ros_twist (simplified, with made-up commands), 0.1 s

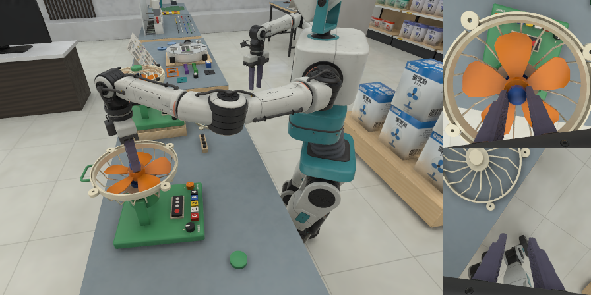R 353 -284 211, 0 0 -100, -55 -83 0, 38. L 543 485 250, 0 0 -100, -74 68 0, 31. Base. Camera 72 980 756, 28 -76 -59, -94 -33 -2

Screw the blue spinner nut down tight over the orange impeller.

right_twist: {linear: {x: 0.000, y: 0.000, z: 0.000}, angular: {x: 0.00, y: 0.00, z: 0.00}}
right_gripper: {position: 0.038}
left_twist: {linear: {x: 0.000, y: 0.000, z: 0.000}, angular: {x: 0.00, y: 0.00, z: -2.03}}
left_gripper: {position: 0.021}
cmd_vel: {linear: {x: 0.000, y: 0.000}, angular: {z: 0.00}}
